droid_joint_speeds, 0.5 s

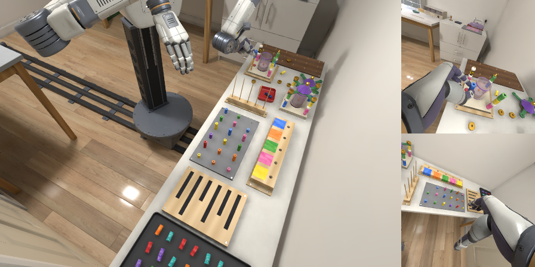R joints 91 46 -69 123 -114 97 -110, 503 -149 1088, 0 0 -100, 100 0 0, 96, tips 15 -12 123, 21 106 124, 4 106 125, -13 107 122, -28 104 102. L joints 105 21 -136 108 89 -108 -119, 462 295 917, 48 62 -62, 79 -62 -1, 2, tips 15 -35 123, 16 -59 125, 6 -44 68, -10 -42 60, -21 -41 54. Torso joints 675. Base. Camera 1014 -471 1517, -44 38 -81, 61 79 4

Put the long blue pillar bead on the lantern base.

[-0.01, 0.00, 0.00, 0.01, -0.01, -0.01, 0.00, 0.00, 0.000, 0.000, 0.000, 0.000, 0.000, 0.000, 0.000, 0.000, 0.000, 0.000, 0.000, 0.000, 0.000, 0.000, 0.000, -0.23, -0.07, -0.05, -0.16, -0.12, 0.10, 0.05, 1.00, 0.000, 0.000, 0.000, 0.000, 0.000, 0.000, 0.000, 0.000, 0.000, 0.000, 0.000, 0.000, 0.000, 0.000, 0.000, 0.004, 0.000, 0.000, 0.000]
